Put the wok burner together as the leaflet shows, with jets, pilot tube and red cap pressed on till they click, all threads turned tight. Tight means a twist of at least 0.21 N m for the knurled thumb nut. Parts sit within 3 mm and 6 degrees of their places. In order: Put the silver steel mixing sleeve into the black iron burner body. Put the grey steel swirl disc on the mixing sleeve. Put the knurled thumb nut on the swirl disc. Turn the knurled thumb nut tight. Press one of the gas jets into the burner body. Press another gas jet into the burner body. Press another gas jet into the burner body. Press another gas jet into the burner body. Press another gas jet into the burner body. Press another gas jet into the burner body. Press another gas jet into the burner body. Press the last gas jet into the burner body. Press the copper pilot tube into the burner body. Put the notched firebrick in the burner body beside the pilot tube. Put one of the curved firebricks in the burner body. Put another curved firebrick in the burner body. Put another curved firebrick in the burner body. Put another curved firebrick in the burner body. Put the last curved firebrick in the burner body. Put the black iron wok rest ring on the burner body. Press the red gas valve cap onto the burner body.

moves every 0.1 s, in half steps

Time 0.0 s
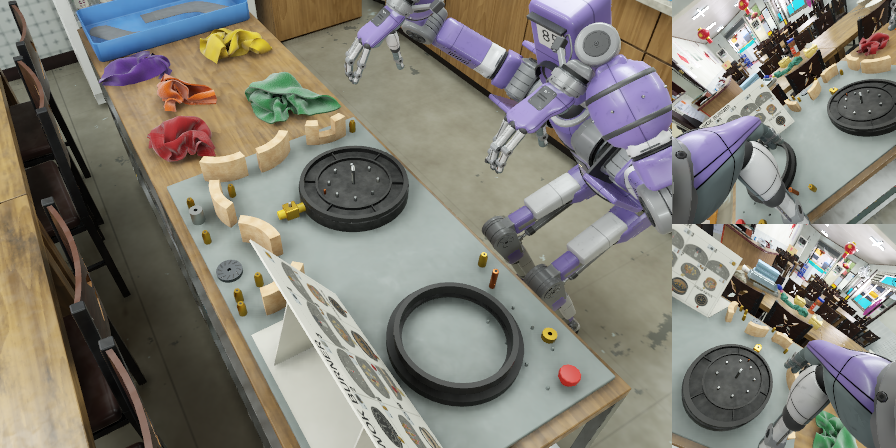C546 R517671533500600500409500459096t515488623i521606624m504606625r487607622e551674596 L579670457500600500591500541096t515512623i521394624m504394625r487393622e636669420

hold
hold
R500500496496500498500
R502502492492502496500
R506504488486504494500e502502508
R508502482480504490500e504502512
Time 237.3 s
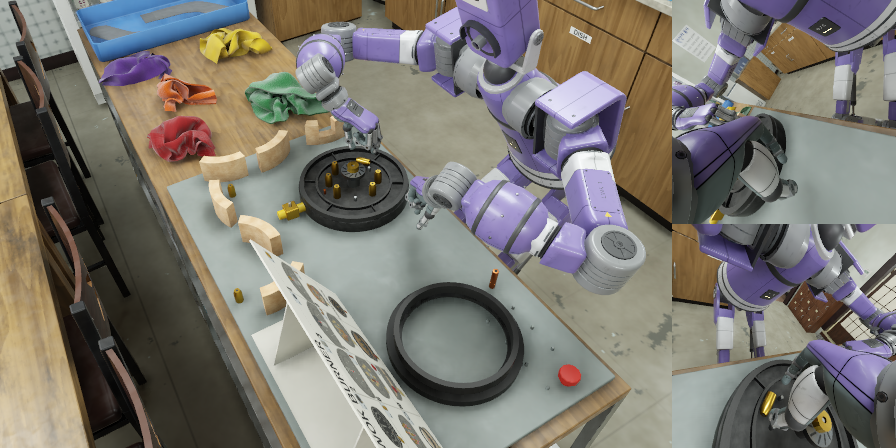C546 R508716521500600500593500464024t515520624i515574626m506543574r490540566e494687596 L538724468475597501504502400015t515474625i515432625m507457574r490460566e608687403

hold
hold
R500510500500504502500
R498524500500506502500
R498536500500506500500
R500540500t500502500i500496500e506508512
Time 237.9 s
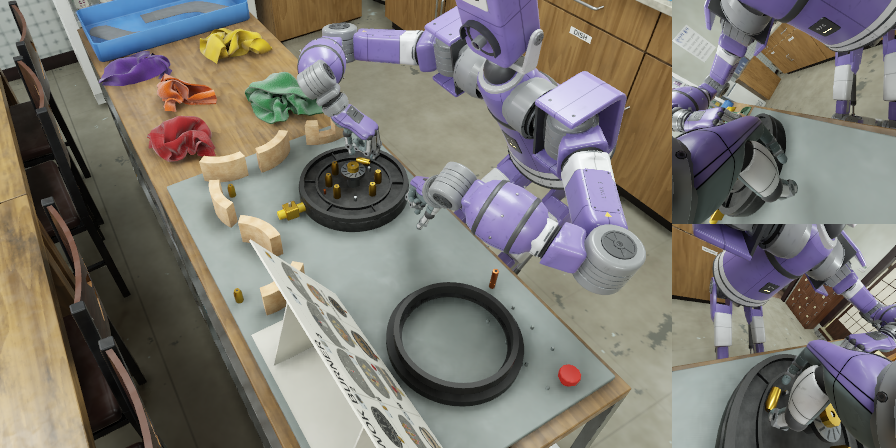C546 R508721521500600500592500461024t515520624i515574626m506543574r490540566e495688597 L538724468475597501504502400015t515474625i515432625m507457574r490460566e608687403

R500536500t500508500i500494500
R500524500t500510500i500494500
R500514502t500504500i500494499
hold
R500500500t501508498i501487497m500500498r500500498
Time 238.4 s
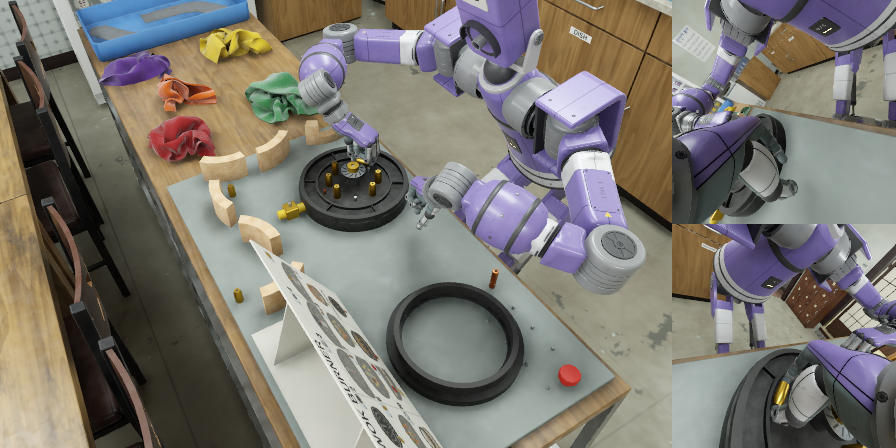C546 R508727521500600500592500461017t515524624i515569625m506543574r490540566e496690598 L538724468475597501504502400015t515474625i515432625m507457574r490460566e608687403

Rt502517496i503481495m500500497r500500497
Rt502519494i503480494m500500497
Rt502520494i503480494m500500497r500500497
Rt502520494m500500497r500500497
Rm500500497
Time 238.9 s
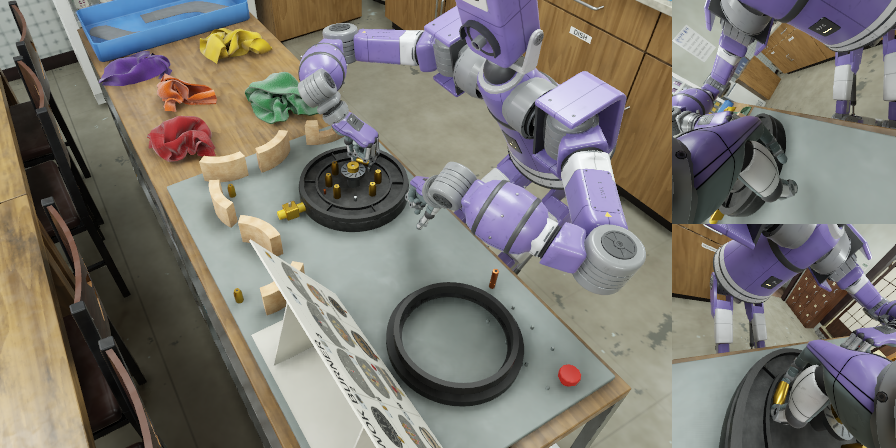C546 R508727521500600500592500461015t515526624i516567625m506543569r490540561e496690598 L538724468475597501504502400015t515474625i515432625m507457574r490460566e608687403

Rm500500497r500500497
hold
R500496500m500500497r500501497
R500482500
R500462496m500500497r500501498
R498440482
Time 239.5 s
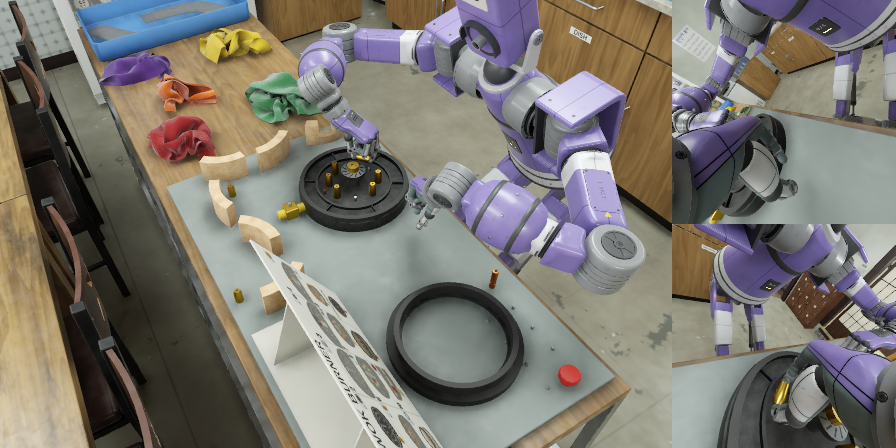C546 R508723521500600500592500461015t515526624i516567625m506543565r490541557e495688597 L538724468475597501504502400015t515474625i515432625m507457574r490460566e608687403

R494428464
R489438436502500502500m500501499r500501499
R485456412e469474404
R483474400500498502500e475478398
R483486398500498502500e485486400
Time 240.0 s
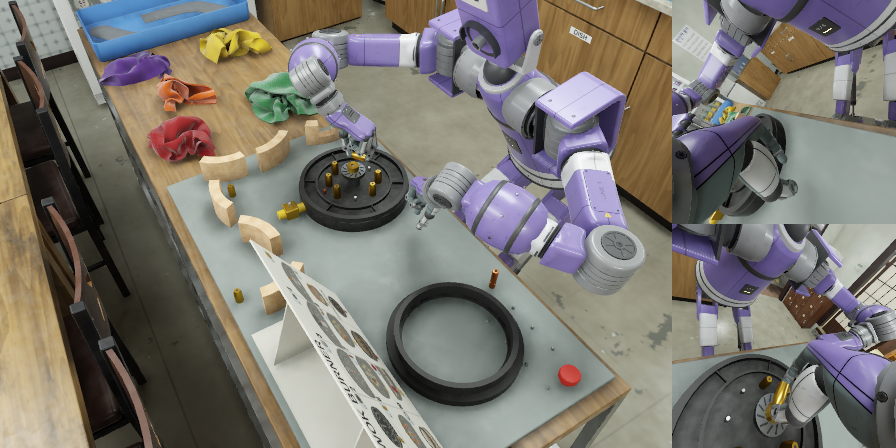C546 R505708502499600501592501461015t515526624i516567625m506544563r490542556e489682577 L538724468475597501504502400015t515474625i515432625m507457574r490460566e608687403

R483494396e491486392
R483500392500498502500e499486392
R483506394
R483510398
R483524398
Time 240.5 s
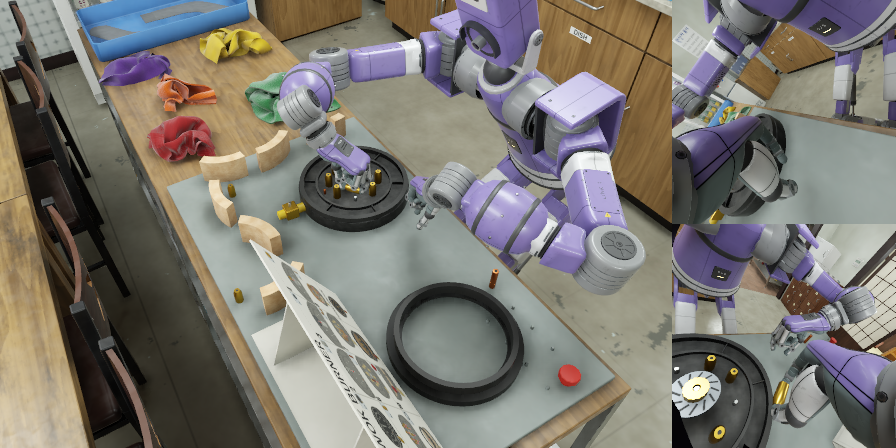C546 R501708474499600502593502463015t515526624i516567625m506544563r490542556e490679547 L538724468475597501504502400015t515474625i515432625m507457574r490460566e608687403

R483540404500498504500
R485560420
R489572434
R490570460e520520458
R494562480
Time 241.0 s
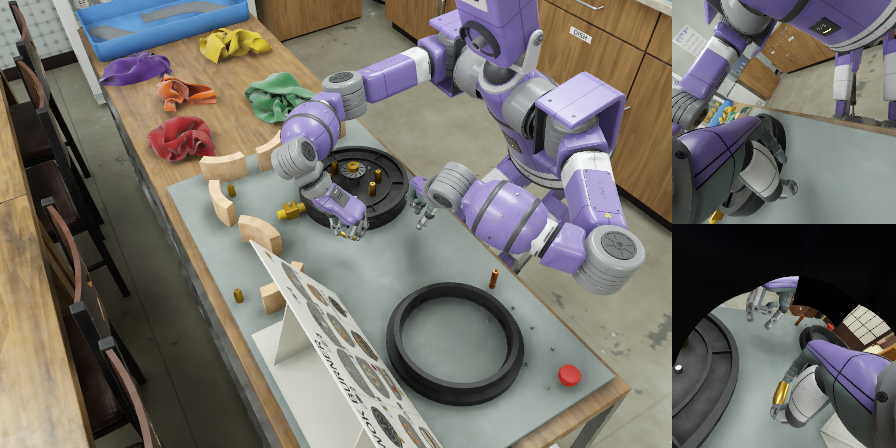C546 R498723454498600502593503464015t515526624i516567625m506544563r490542556e498683526 L538724468475597501504502400015t515474625i515432625m507457574r490460566e608687403

R496546492498500502500
R500532496
R500518498
R500512500
hold
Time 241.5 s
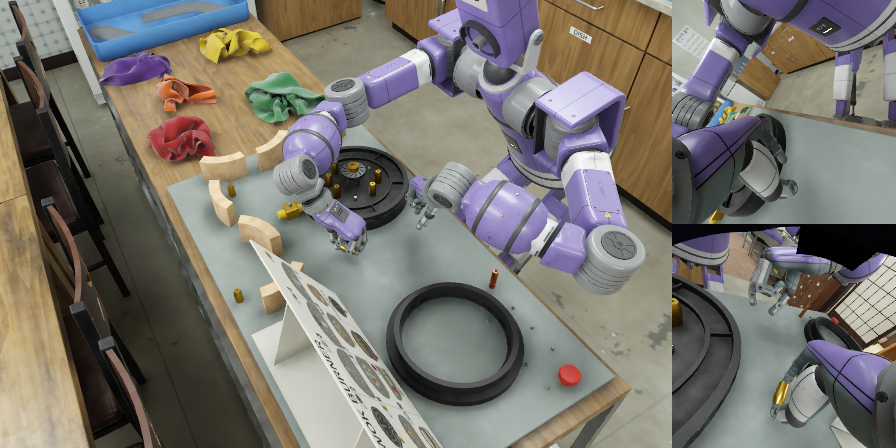C546 R497731452497600501593504464015t515526624i516567625m506544563r490542556e499687525 L538724468475597501504502400015t515474625i515432625m507457574r490460566e608687403

hold
hold
R500502500
R500506500
R500508500
R500508500
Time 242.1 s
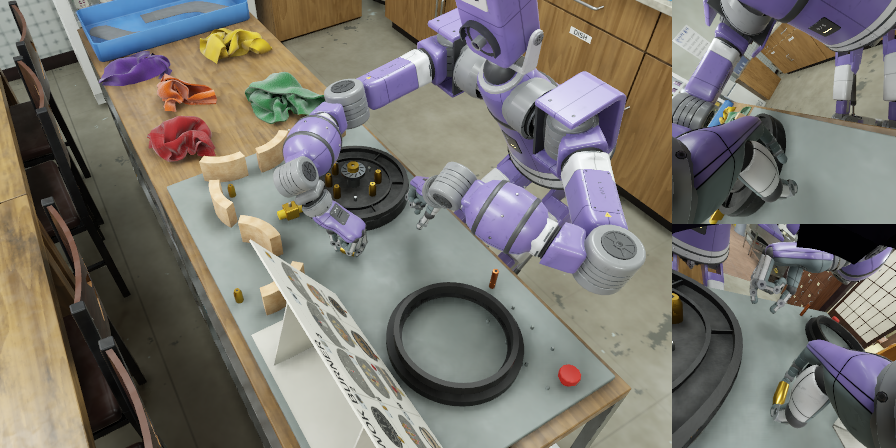C546 R497733453497600501593504464015t515526624i516567625m506544563r490542556e499688525 L538724468475597501504502400015t515474625i515432625m507457574r490460566e608687403

R500508500
R500508500
R500510500
R500510500
R500500500
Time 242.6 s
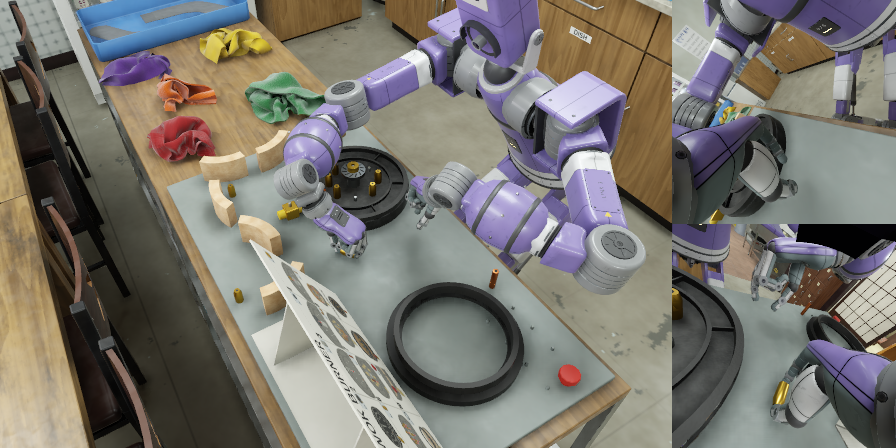C546 R497734453497600501593503464015t515525624i516567625m506544563r490542556e499689525 L538724468475597501504502400015t515474625i515432625m507457574r490460566e608687403

hold
R500500500
hold
hold
hold
R500502500t501513497i501487497r500501500 L500482500
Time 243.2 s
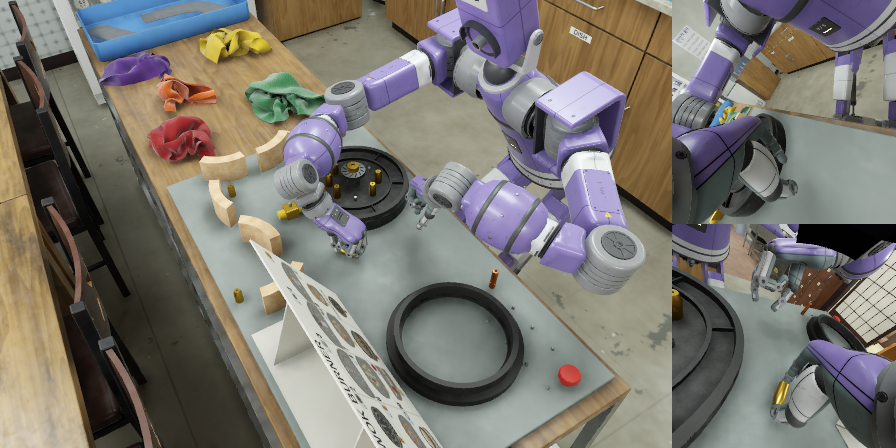C546 R497734453497600501593504464015t515526624i516567625m506544563r490542556e499689525 L538724468475597501504502400015t515474625i515432625m507457574r490460566e608687403

Rt500503499i500497499r500501500 L502458500
Rt500499500i500501500r500499500 L502434500
Rt500499500i500502500r500499500 L504414498
R500500500t500499500i500502500 L510402496e492458500
R500496500t500498500i500503500 L518398494e500452500
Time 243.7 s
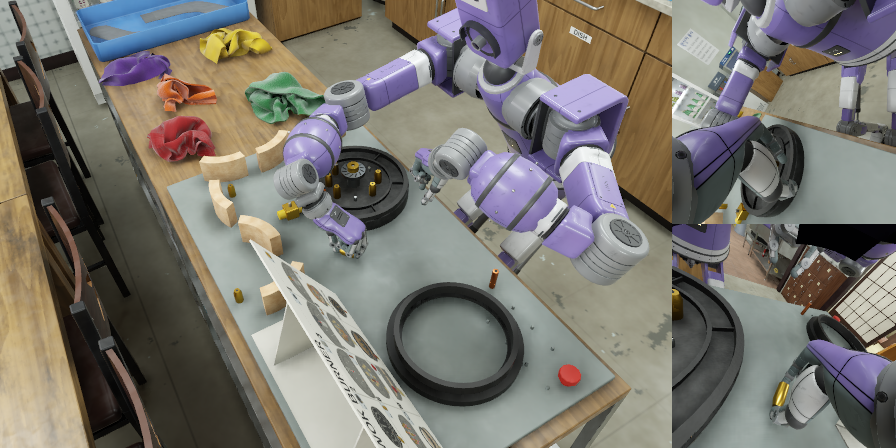C546 R497734453497600501593503464019t515523624i515569625m506544563r490542556e499689525 L540702467475597501504502400015t515474625i515432625m507457574r490460566e606680403

R500482500t500497500i500505500 L528400492
R500468500t500501500i501500500 L540408488
R500468500504508500500m500500501r500500501 L562426481
R500472500506518498500i500498500m500499505r500499505 L580444475
R500482498508526494500m500498507r500498507 L588464473
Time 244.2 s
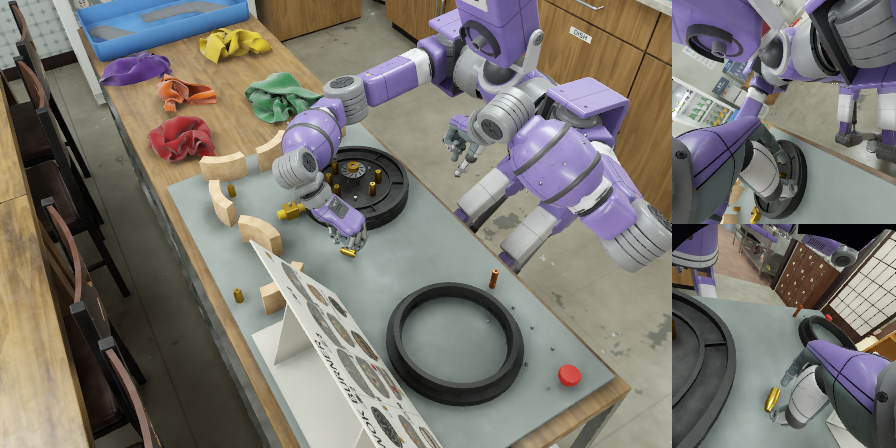C546 R497727453498600505590504456019t515523624i516570625m506544566r490541559e499685526 L556681463474597501504502400015t515474625i515432625m507457574r490460566e616672403

R498490500510532492500m500499507r500498506 L584482475
R496494500512534492500m500500506r500499505 L564500481
R496494500510534492500m500500502 L540514488
R496494500508534490500m500500502r500500503 L518514494
R496494502508534490500m500501502e490496520
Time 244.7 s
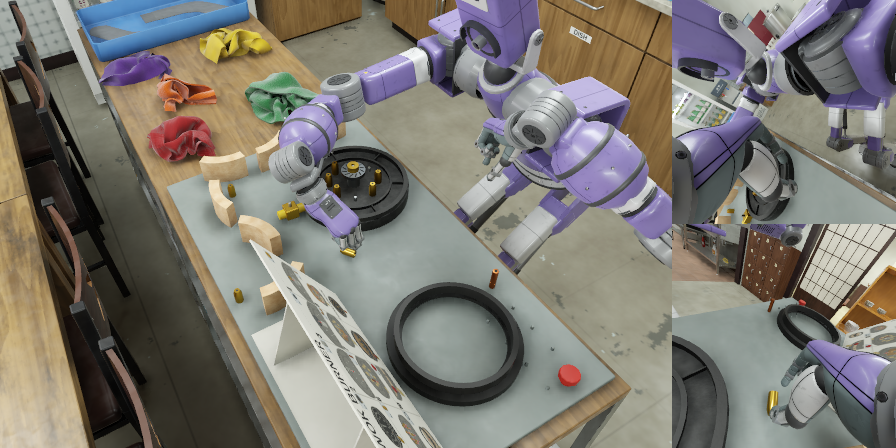C546 R497725453510599513571503430018t515523624i515570625m506543572r490540566e497686529 L568682459474597501504502400015t515474625i515432625m507457574r490460566e632674405

R496496504508534490500
R494496504508534490500
R494496504506534488500
R494496504506532488500
R494498506506532488500 L500500500
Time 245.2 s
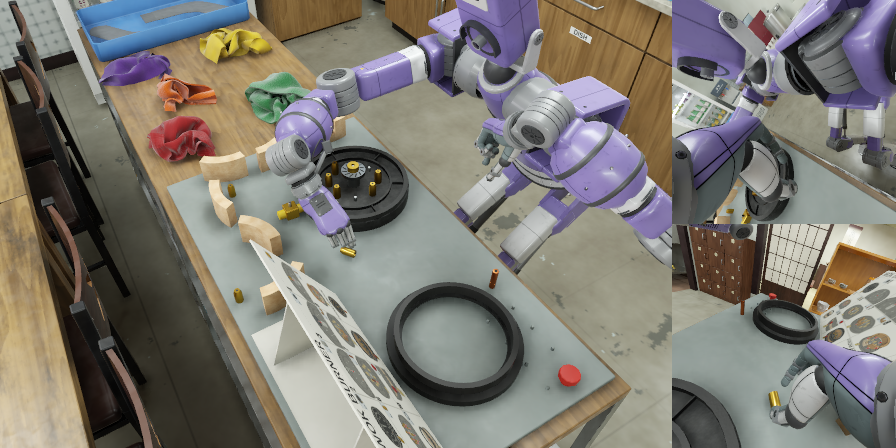C546 R496724454524596515545503411019t515523624i515570625m506544574r490540566e494686535 L568682459475597501504502400015t515474625i515432625m507457574r490460566e632673405

R494498508504534486500
R494498508502534486500
R494498508502534488500e488502540
R494500508502534488500e488500540
R494500508500534486500
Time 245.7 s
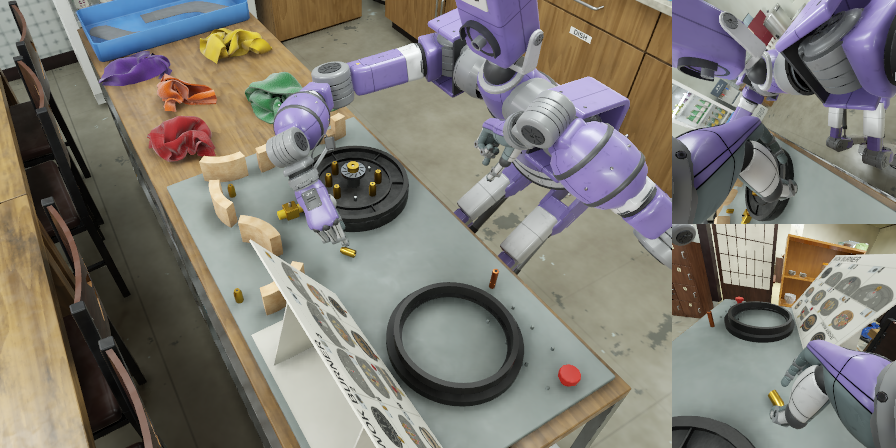C546 R495723456540592507515501401019t515523624i515570625m506544574r490540566e491687545 L568682459475597501504502400015t515474625i515432625m507457574r490460566e632674405

R494498508500534486500
R496498508500534486500
R496500510498534486500
R494502510496534486500
R494502510496534486500
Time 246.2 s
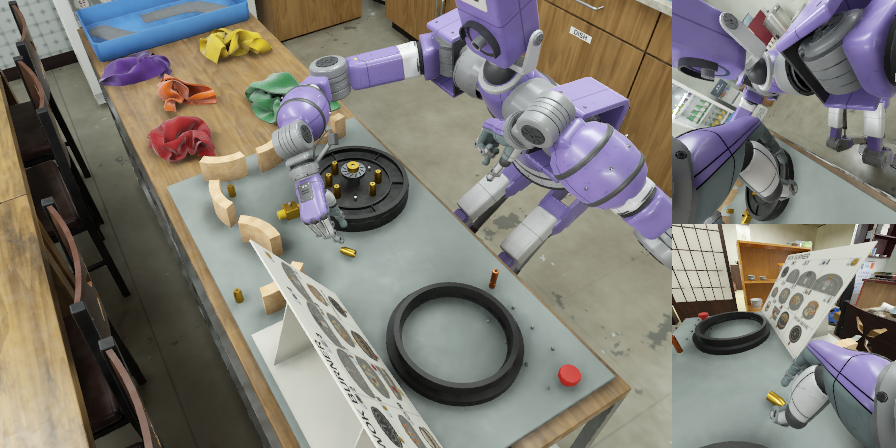C546 R494723458550586493486500401019t515523624i515570625m506544574r490540566e489690557 L568682459475597501504502400015t515474625i515432625m507457574r490460566e632674405

R496504508496534488500e498500544
R498506506496528490500e500500538
R498506506496520492500
hold
hold
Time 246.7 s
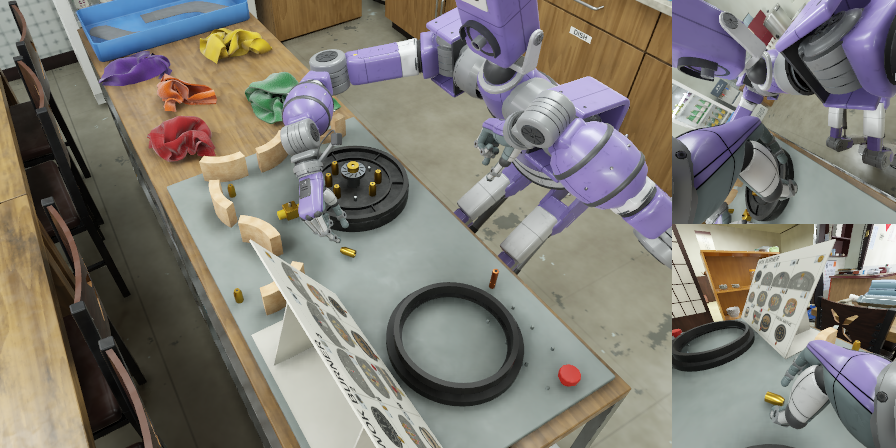C546 R493724459555581479464500407019t515523624i515570625m506544574r490540566e489691565 L568682459475597501504502400015t515474625i515432625m507457574r490460566e632674405

R500500498500500500500
hold
R500500500
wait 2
R508506490500506500500
R516516478500510500500
R518530476502512500500
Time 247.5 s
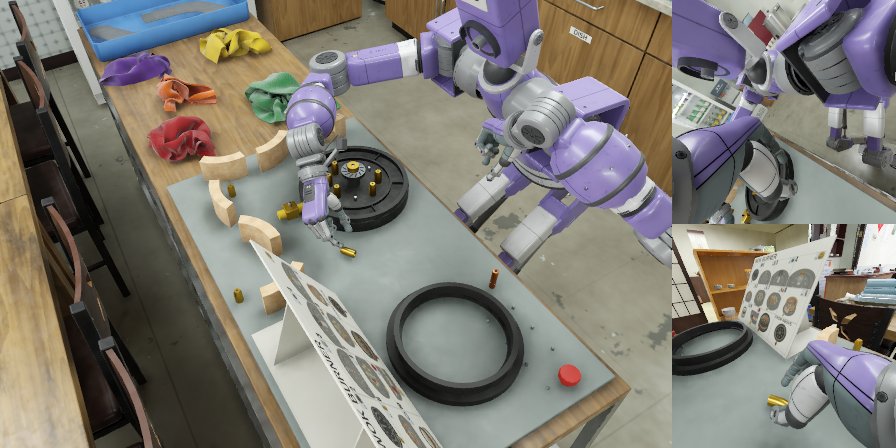C546 R495725456554581477461500408019t515523624i515570625m506544574r490540566e489691564 L568682459475597501504502400015t515474625i515432625m507457574r490460566e632674405

R514544480502512500500t500502500i499499500
R508542488500508500500t500505500i499496500
R504532496i500496500e502508500
R500516500t500504500i500496500
Rt500504500i500496500
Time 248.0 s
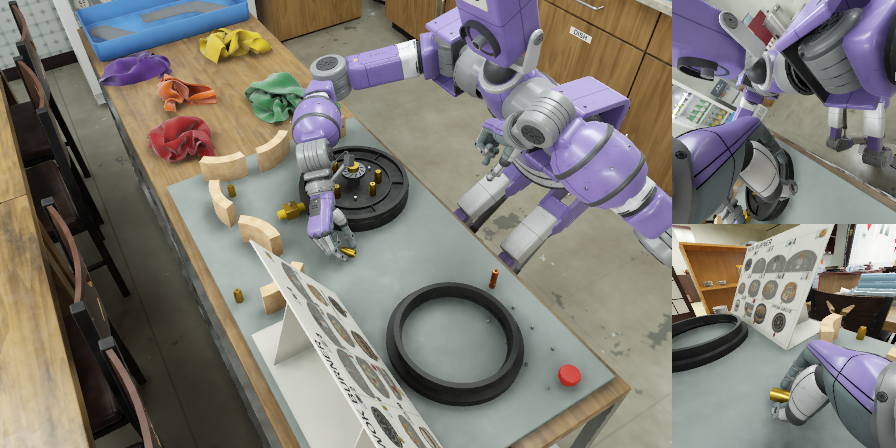C546 R497734453552581474455500410012t515528624i515566625m506544574r490540566e489694562 L568682459475597501504502400015t515474625i515432625m507457574r490460566e632673405

R500502500t500504500i500496500
Rt500504500i501496500
Rt500505500i501495500
R500502500t499505500
Rt499506499i500496500
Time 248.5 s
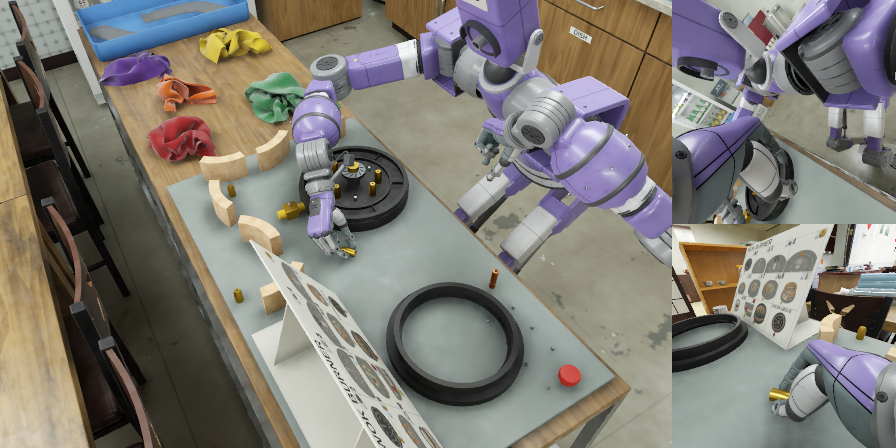C546 R497734454552581474455500411007t516530625i516561626m506544574r490540566e489694563 L568682459475597501504502400015t515474625i515432625m507457574r490460566e632673405

Ri500497499
Rt500513496i501490496m500500498r500501498
Rt501519493i503483493m500500497r500500497
Rt501521492i503481493
Rm500500497r500500497
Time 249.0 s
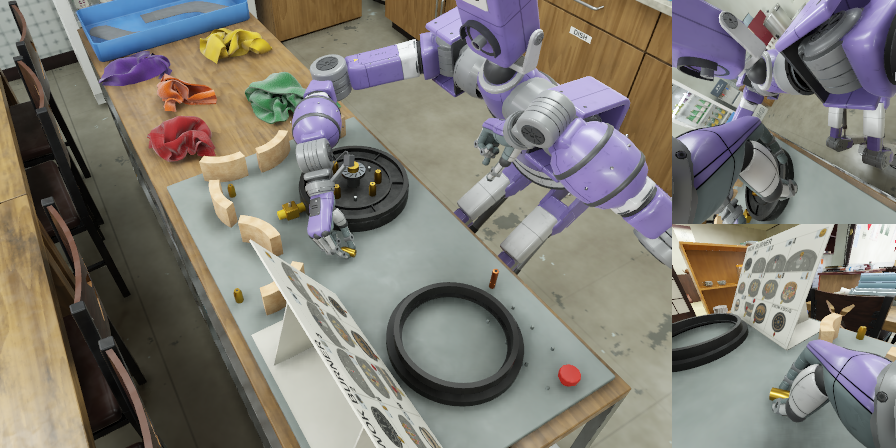C546 R497735454552581474455500410004t516533624i516560625m506544572r490540563e489694562 L568682459475597501504502400015t515474625i515432625m507457574r490460566e632673405

R500498500m500500497r500500497
R500488500t500514496i502487496m500500497
R500476500500500502500t500508498i501492497m500500497r500500497
R502478498506500512500m500500497
R504486496512498522500m500500497r500501497
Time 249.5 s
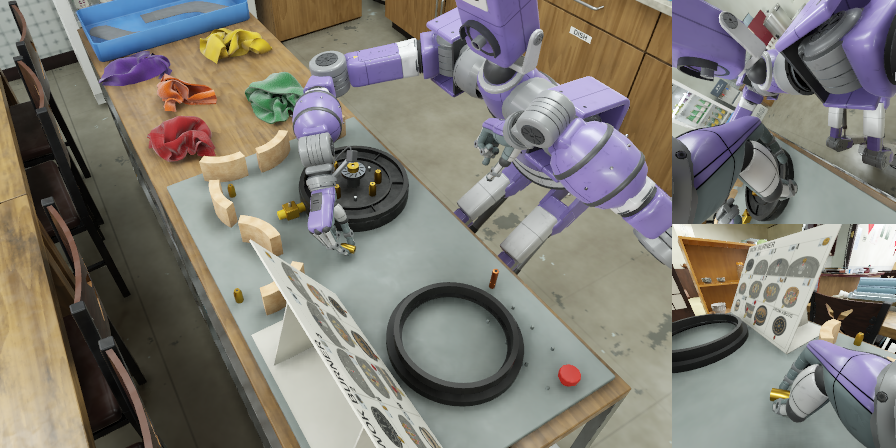C546 R497731453547585477456500410005t515532624i516560625m507544567r490540559e489691562 L568682459475597501504502400015t515474625i515432625m507457574r490460566e632673405

R506490496516498530500m500500497r500501497
R508492496516498532500
R508494496516498530500m500500497r500501498
R506496496516498530500m500501498r500501499e502460468
R508496496516498530500r500502499
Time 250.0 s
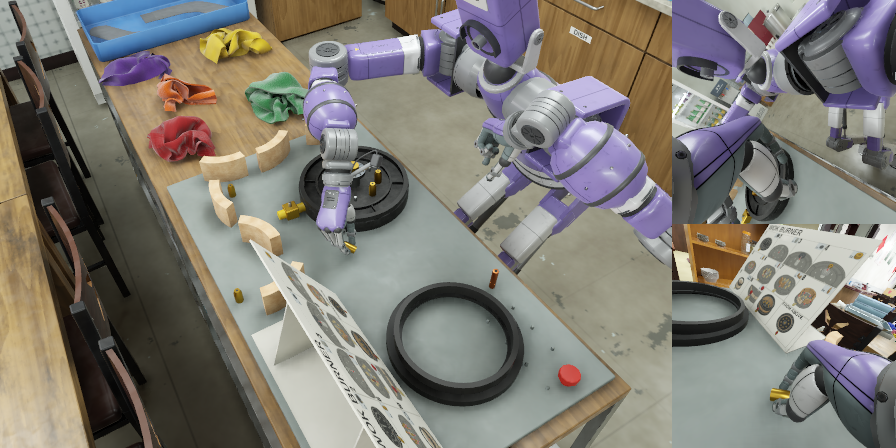C546 R498730453521597491457501410005t515532624i516560625m507545563r490542556e489680555 L568682459475597501504502400015t515474625i515432625m507457574r490460566e632673405

R508496496514498532500t502510497i502491497
R510498496514498532500i501492498
R508498494516498530500
R508500494516498530500t501509498
R508500496514498530500i502490497
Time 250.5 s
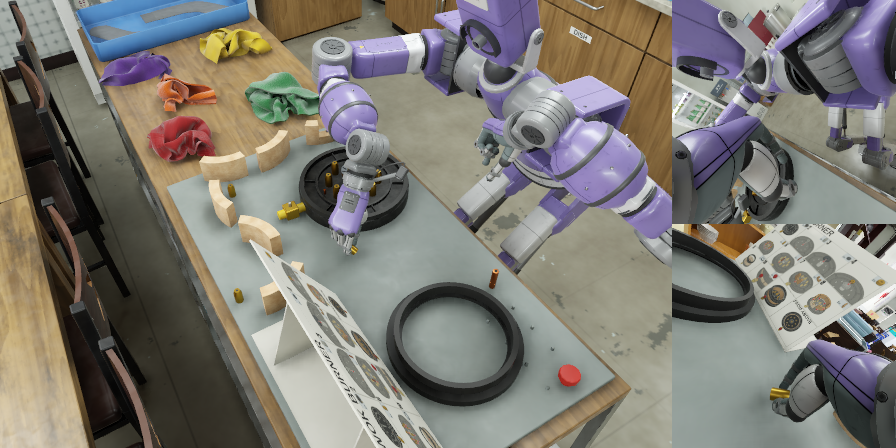C546 R499730452491600504459500409005t515533624i515561625m507545563r490543556e491673546 L568682459475597501504502400015t515474625i515432625m507457574r490460566e632673405

R510500496514498530500e514474458
R510500496514498532500e516470458
R508500496516498532500
R508500496514498530500
R508502496514498532500i501491497
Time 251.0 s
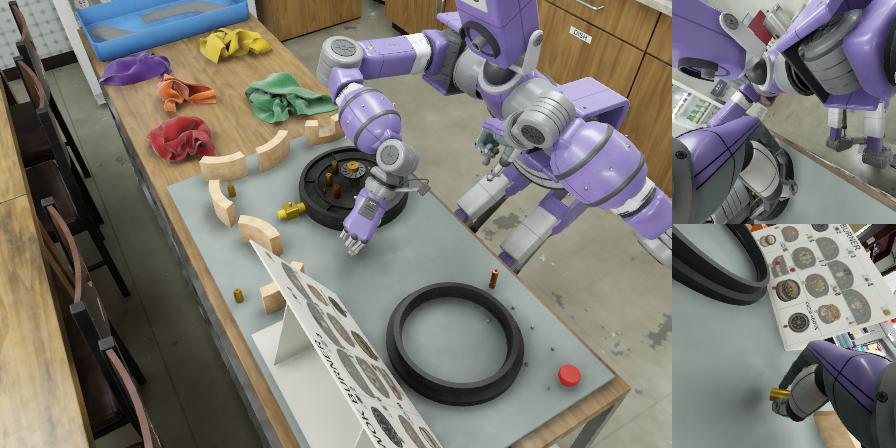C546 R500730452462591516461500408005t515532625i516561625m507545563r490543556e495666534 L568682459475597501504502400015t515474625i515432625m507457574r490460566e632674405

R508502496514498532500
R508504494514498532500
R508506496514498530500t501509497
R508506496514498530500
R508506498514498532500
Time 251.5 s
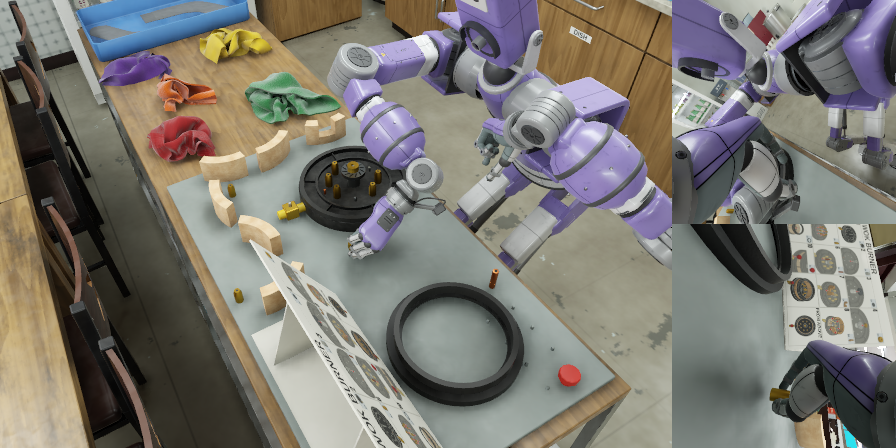C546 R501730451437573525463500407005t515532624i516560625m507545563r490543556e503664522 L568682459475597501504502400015t515474625i515432625m507457574r490460566e632674405

R506508498512496530500e520518466
R504506498510498524500e510530478
R502504498506500514500
hold
hold
hold
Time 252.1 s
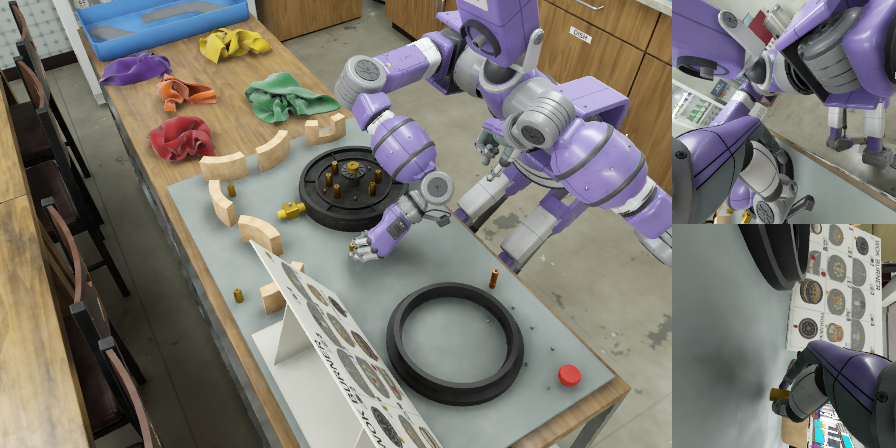C546 R502731451426561529464500407005t515532624i516560625m507545563r490543556e506668516 L568682459475597501504502400015t515474625i515432625m507457574r490460566e632673405

R502502500e498510500
R500508500e494516504
R500510500e494518504
R500508502e496518502
R500510502e496522502
